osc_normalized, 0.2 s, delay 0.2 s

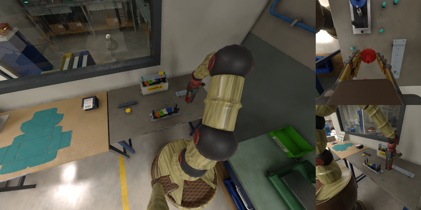R 488 -264 125, 0 0 -100, 100 -3 0, 52. Base. Camera 43 167 892, 51 -16 -84, -31 -95 0

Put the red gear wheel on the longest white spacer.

[-0.037, 0.274, 0.031, 0.000, 0.000, 0.000, 0.35, 0.000, 0.000, 0.000]
